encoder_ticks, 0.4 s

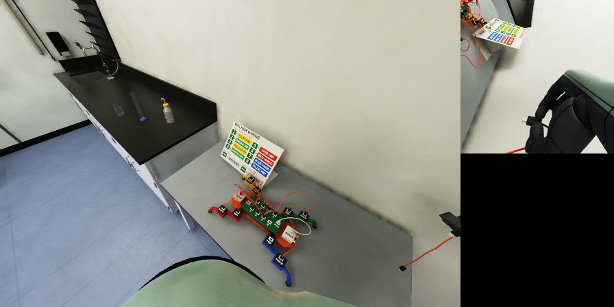R joints 116 51 85 70 -108 -94, -2 -655 439, 28 -64 -72, 96 17 22, 1, tips 23 42 128, 24 69 130, 8 54 75, -14 51 67. Torso joints 685. Base. Head -24 44. Camera 105 -34 869, 66 -29 -69, -40 -92 0
3367,2625,3015,2849,822,974,1,23,42,128,24,69,130,8,54,75,-14,51,67,685,0,0,2048,1777,2548

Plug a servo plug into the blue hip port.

3395,2503,3114,2939,823,731,0,23,49,125,25,63,127,8,53,76,-14,51,67,685,0,0,2048,1778,2548
